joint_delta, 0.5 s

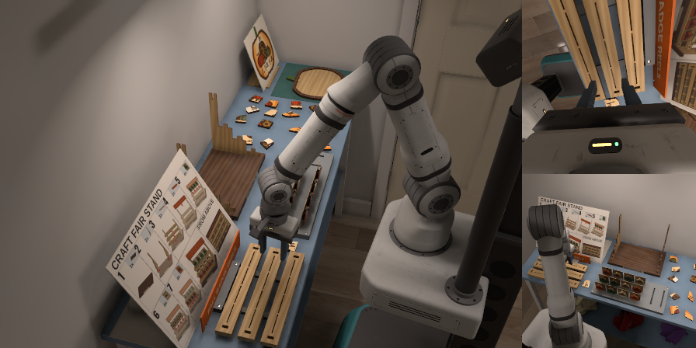R joints -35 18 128 0 34 -54, 387 233 873, 1 1 -100, 100 -2 1, 46. Torso joints 440. Camera 2 1181 2010, 31 -69 -65, -92 -40 -1

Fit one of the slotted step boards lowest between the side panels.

R379559501501452533500
